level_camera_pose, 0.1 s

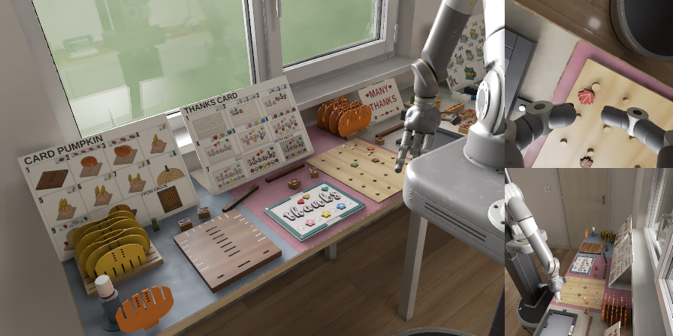R 464 654 1090, -2 100 -4, -53 -5 -85, 26, tips 0 -26 158, 30 123 159, 0 23 160, -30 125 157. Base. Camera 701, -5 51 86, 99 10 0
R616663522498600496447495415026t500500500i500500500m500500500r500500500 B500500500

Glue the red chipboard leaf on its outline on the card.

R616666522498600496446496416026i500502498
